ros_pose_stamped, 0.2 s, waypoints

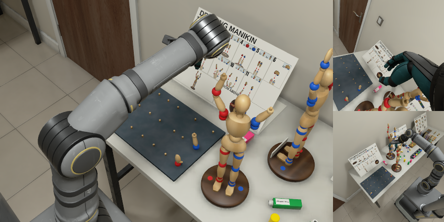R 484 67 1269, 0 21 -98, 92 38 8, 28, tips 13 19 104, 20 60 106, 6 60 105. Base. Camera -60 -376 1885, 45 47 -76, 71 -70 -1
pose: {position: {x: 0.4841, y: 0.0672, z: 1.2687}, orientation: {x: -0.549, y: -0.829, z: -0.087, w: 0.056}}
gripper: {position: 0.0278}
thumb: {thumb_x: 0.0132, thumb_y: 0.0194, thumb_z: 0.1044}
index: {index_x: 0.0202, index_y: 0.0596, index_z: 0.1057}
middle: {middle_x: 0.0059, middle_y: 0.0600, middle_z: 0.1054}
base: {forward: 0.0000, left: 0.0000, turn_left: 0.000}

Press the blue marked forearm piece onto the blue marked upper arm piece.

pose: {position: {x: 0.4942, y: 0.1633, z: 1.2203}, orientation: {x: -0.571, y: -0.818, z: -0.070, w: 0.026}}
gripper: {position: 0.0283}
thumb: {thumb_x: 0.0136, thumb_y: 0.0181, thumb_z: 0.1043}
index: {index_x: 0.0205, index_y: 0.0604, index_z: 0.1056}
middle: {middle_x: 0.0058, middle_y: 0.0606, middle_z: 0.1054}
base: {forward: 0.0000, left: -0.0002, turn_left: 0.000}
